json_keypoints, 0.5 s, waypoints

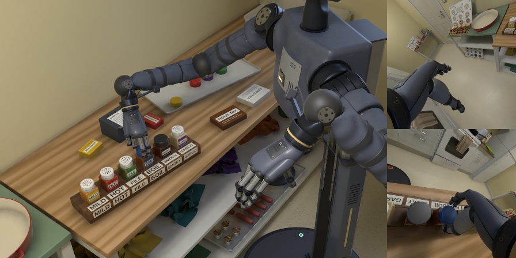R 549 -216 118, 0 0 -100, -2 100 0, 57, tips 15 11 124, 24 82 125, 7 83 125, -10 40 66, -21 40 59. L 373 440 463, 0 0 -100, -100 0 0, 96, tips 15 12 123, 21 -106 124, 4 -106 125, -13 -107 122, -28 -104 102. Base. Camera 692 1162 1238, -18 -77 -61, -96 28 -6
{"right": {"points": [549.2, -216.4, 238.4, 550.2, -255.0, 118.4, 548.6, -177.8, 118.4], "thumb": [14.9, 10.6, 124.5], "index": [23.7, 82.4, 125.4], "middle": [6.8, 83.1, 125.4], "ring": [-10.0, 40.0, 65.7], "little": [-21.3, 39.6, 59.0]}, "left": {"points": [373.0, 439.9, 583.4, 315.1, 439.9, 463.3, 431.1, 439.8, 463.4], "thumb": [15.0, 12.0, 123.1], "index": [21.1, -105.7, 124.2], "middle": [4.0, -106.2, 125.3], "ring": [-12.5, -106.9, 121.5], "little": [-28.1, -104.4, 102.2]}, "base": [0.0, 0.0, 0.000]}

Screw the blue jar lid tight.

{"right": {"points": [549.6, -217.1, 235.0, 550.3, -243.1, 115.0, 549.3, -191.5, 114.9], "thumb": [15.1, 19.0, 123.5], "index": [23.8, 74.5, 124.5], "middle": [6.3, 75.1, 124.6], "ring": [-10.0, 39.9, 65.7], "little": [-21.0, 39.6, 59.0]}, "left": {"points": [373.4, 440.2, 583.1, 315.4, 440.2, 463.1, 431.4, 440.1, 463.2]}}
